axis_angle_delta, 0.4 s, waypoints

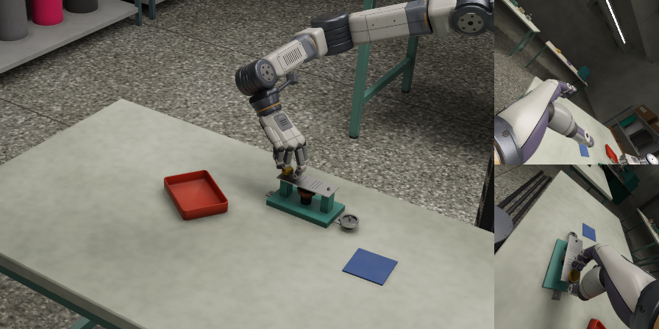R 389 -585 88, -1 0 -100, 57 82 -1, 34, tips 15 22 124, 24 72 126, 6 71 125, -10 40 62, -22 40 57. L 634 83 284, -8 -100 0, -99 8 -7, 96, tips 15 12 123, 21 -106 124, 4 -106 125, -13 -107 122, -28 -104 102. Base. Camera 1983 -363 1082, -84 -17 -52, -22 97 4

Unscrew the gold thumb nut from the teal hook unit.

right position: -0.2 0.0 0.0; rotation: 0.00 0.00 -1.00 47.5; gripper: 3.5; thumb: 0.0 -0.1 0.0; index: 0.0 0.1 0.0; middle: 0.0 -0.1 0.0; ring: 0.0 0.0 0.3; little: 0.0 0.0 0.1
left position: 0.0 0.0 0.0
base: 0.0 0.0 0.0
